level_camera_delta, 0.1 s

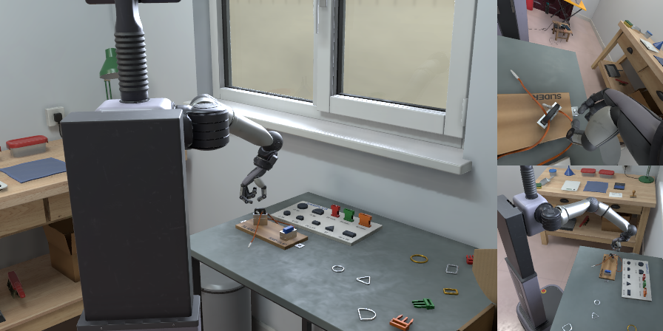R 7 673 1692, 22 94 -27, -97 24 4, 6, tips 14 26 90, 15 53 92, 6 36 62, -8 34 56. Base. Camera 742, -1 31 95, 100 2 0

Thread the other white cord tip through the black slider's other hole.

R501498492506500503500t500500500i500500500m500500499r500501500 B500500500
